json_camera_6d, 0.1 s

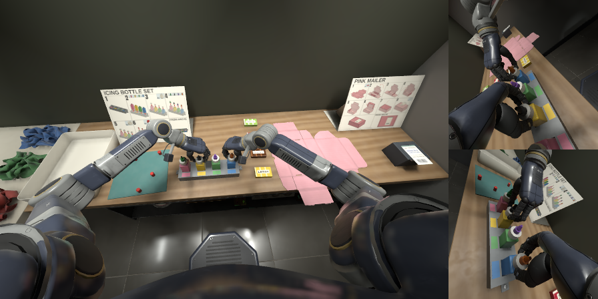R 35 36 700, 1 58 82, -84 -44 32, 27, tips 15 25 124, 24 67 126, 6 67 126, -10 41 57, -22 41 51. L -115 46 693, -1 57 82, -99 11 -9, 27, tips 15 -25 124, 24 -67 125, 6 -67 125, -10 -42 56, -22 -42 51. Base. Camera 710, 0 -57 -82
{"right": {"position": [0.035, 0.036, 0.700], "rotation": [-0.544, 0.687, -0.481, -0.839, -0.442, 0.318], "gripper": 0.027, "thumb": [0.015, 0.025, 0.124], "index": [0.024, 0.067, 0.126], "middle": [0.006, 0.067, 0.126], "ring": [-0.010, 0.041, 0.057], "little": [-0.022, 0.041, 0.051]}, "left": {"position": [-0.115, 0.046, 0.693], "rotation": [0.143, 0.811, -0.567, -0.990, 0.112, -0.089], "gripper": 0.027, "thumb": [0.015, -0.025, 0.124], "index": [0.024, -0.067, 0.125], "middle": [0.006, -0.067, 0.125], "ring": [-0.010, -0.042, 0.056], "little": [-0.022, -0.042, 0.051]}, "base": [0.000, 0.000, 0.000]}

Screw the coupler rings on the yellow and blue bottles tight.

{"right": {"position": [0.035, 0.035, 0.701], "rotation": [-0.834, 0.452, -0.317, -0.552, -0.679, 0.484], "gripper": 0.012, "thumb": [0.018, 0.043, 0.119], "index": [0.022, 0.057, 0.123], "middle": [0.006, 0.059, 0.122], "ring": [-0.010, 0.043, 0.056], "little": [-0.022, 0.042, 0.051]}, "left": {"position": [-0.115, 0.046, 0.694], "rotation": [-0.263, 0.790, -0.553, -0.965, -0.221, 0.144], "gripper": 0.012, "thumb": [0.015, -0.042, 0.119], "index": [0.022, -0.058, 0.123], "middle": [0.006, -0.058, 0.122], "ring": [-0.011, -0.042, 0.056], "little": [-0.021, -0.041, 0.052]}, "base": [0.000, 0.000, 0.000]}
